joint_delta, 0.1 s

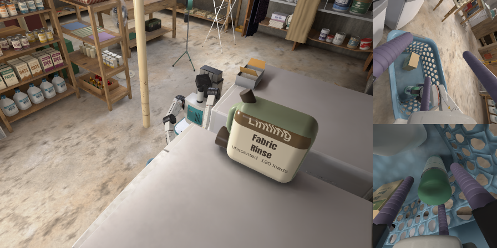R joints 97 -18 43 46 113 73 74, 664 150 176, 0 0 -100, -69 -72 0, 88. L joints 167 -6 -17 124 -51 33 -88, 687 326 572, 91 -2 -41, 35 -51 79, 116. Torso joints 110. Camera 1839 1032 2111, -63 -42 -65, -59 81 5

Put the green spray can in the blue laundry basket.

R503501501501500502498500 L500500500500500500500501
